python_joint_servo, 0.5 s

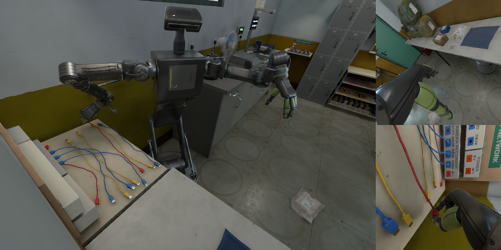R joints 4 92 -131 120 -28 -93 149, -126 -573 70, -43 -54 -73, 78 -62 0, 2, tips 15 34 124, 16 59 125, 6 43 68, -9 40 61, -21 40 55. L joints 75 58 -41 106 67 -98 35, 498 313 391, 0 0 -100, -100 0 0, 96, tips 15 12 123, 21 -106 124, 4 -106 125, -13 -107 122, -28 -104 102. Torso joints 453. Base. Camera 948 -364 763, -72 36 -59, 39 92 9
right.servo_j([0.071, 1.603, -2.292, 2.103, -0.492, -1.624, 2.595])
right.gripper.move(0.002)
right.move_thumb(0.015, 0.034, 0.124)
right.move_index(0.016, 0.059, 0.125)
right.move_middle(0.006, 0.043, 0.068)
right.move_ring(-0.009, 0.040, 0.061)
right.move_little(-0.021, 0.040, 0.055)
left.servo_j([1.316, 1.020, -0.723, 1.857, 1.173, -1.709, 0.618])
left.gripper.move(0.096)
left.move_thumb(0.015, 0.012, 0.123)
left.move_index(0.021, -0.106, 0.124)
left.move_middle(0.004, -0.106, 0.125)
left.move_ring(-0.013, -0.107, 0.122)
left.move_little(-0.028, -0.104, 0.102)
torso.move(0.453)
base.move(0.000, 0.000, 0.000)

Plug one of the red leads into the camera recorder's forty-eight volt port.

right.servo_j([-0.095, 1.675, -2.126, 2.019, -0.805, -1.606, 2.438])
right.gripper.move(0.000)
right.move_thumb(0.018, 0.048, 0.119)
right.move_index(0.018, 0.044, 0.119)
right.move_middle(0.006, 0.044, 0.063)
right.move_ring(-0.010, 0.041, 0.057)
right.move_little(-0.021, 0.041, 0.051)
left.servo_j([1.319, 1.019, -0.722, 1.856, 1.173, -1.712, 0.617])
torso.move(0.452)
